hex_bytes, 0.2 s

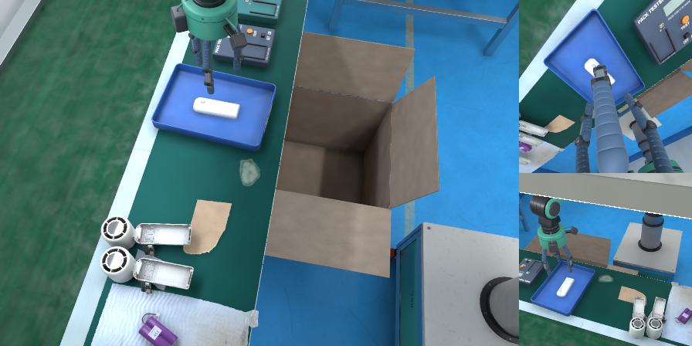R -68 694 611, 0 100 0, 17 0 99, 84. Camera 825, 4 89 46, 100 -4 0

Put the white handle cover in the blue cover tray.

done
